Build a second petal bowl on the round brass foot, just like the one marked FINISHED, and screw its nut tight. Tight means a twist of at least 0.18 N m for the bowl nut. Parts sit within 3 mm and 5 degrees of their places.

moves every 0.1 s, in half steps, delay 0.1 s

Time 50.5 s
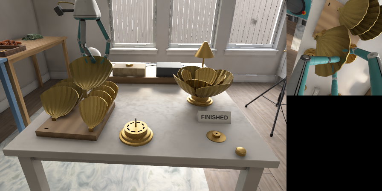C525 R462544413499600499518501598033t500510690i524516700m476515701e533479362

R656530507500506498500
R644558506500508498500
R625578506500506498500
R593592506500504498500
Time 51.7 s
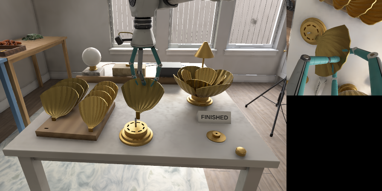C525 R499567414500600500523500597033t500510690i524516700m476515701e547483344

R497504503
R497510503
R497514503496502499500
R497516503
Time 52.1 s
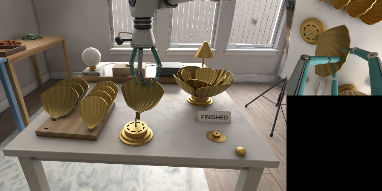C525 R499568414500600500523500597033t500510690i524516700m476515701e546483345

R497514503
R497514503
R499514504500500498500
R500516502
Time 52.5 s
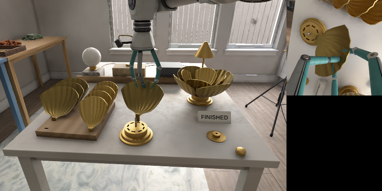C525 R499570414501600498524502597033t500510690i524516700m476515701e546484345

R498516502
R498516502
R498516502
R498516502
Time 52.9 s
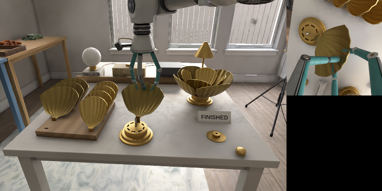C525 R499572414501600498524501597033t500510690i524516700m476515701e545485346

R498516502
R498516502
R498514502
hold
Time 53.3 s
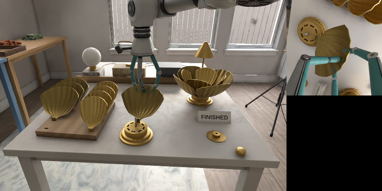C525 R499575414501600498524501597033t500510690i524516700m476515701e545486346

hold
hold
Rt500510496i499498500m501498499
R499504504t500504499i500499500m500499500
R499504506t500499500i500499500m500499500
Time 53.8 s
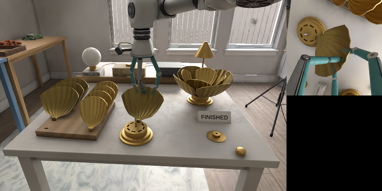C525 R499575413501600498524501597035t500511690i524518700m475517701e545486345

R500500510t500497500i501498500m499498500
R500482518t500497500i502499500m498499500
R502460527t500498500i502500500m498500500
R497446534t500493501i505502499m496502499
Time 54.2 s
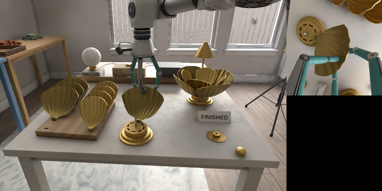C525 R500574415501600498524501597034t500507690i526517701m474517702e545485347

R482444535498498500500t500474506i508504499m493503498e500474508
R443448535t500465508i512505500m490505499
R401456534498496500500t500467506i513506500m489505499
R363470530498494500500t500480503i507503500m494503500
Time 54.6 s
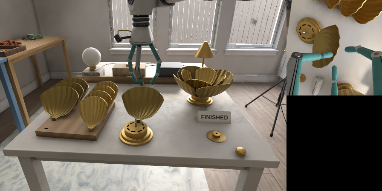C525 R495564421501600498523502597060t500475698i537522700m465521700e540483354

R339480525500492502500t500490501i502501499m499500499
R330492519500492502500i498499500m503498500
R327500516500492502500t500498500i497498500m504498500
R326508512498494502500i496498500m503498500
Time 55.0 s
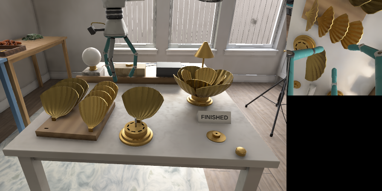C525 R468560424501600497519502598073t500461699i540524700m463522700e525485368

R326512512498494502500i496497500m502499500
R330518509498494502500i496498500
R337522508500492502500
R356528506
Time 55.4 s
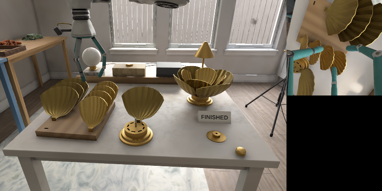C525 R439562426500600496515504599068t500460699i536521700m465520700e505488379

R378530505500494500500
R415530504
R446528505
R472520504
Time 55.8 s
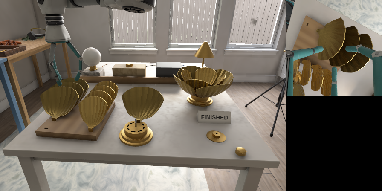C525 R419566426501600495512505599068t500460699i535521700m465520700e491491384

R489512504502500502500
hold
hold
hold
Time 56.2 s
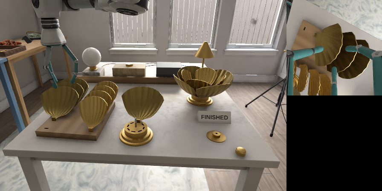C525 R417568426500600496512504599068t500460699i535521700m465520700e491492384

R497520497
R496536491
R497550487
R495550487
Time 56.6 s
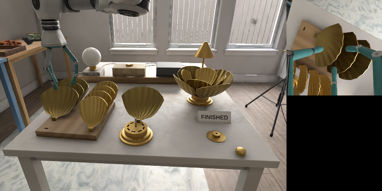C525 R417571425500600496512504599068t500460699i535521700m465520700e491494383

R496542489498500500500
R495530493
hold
hold
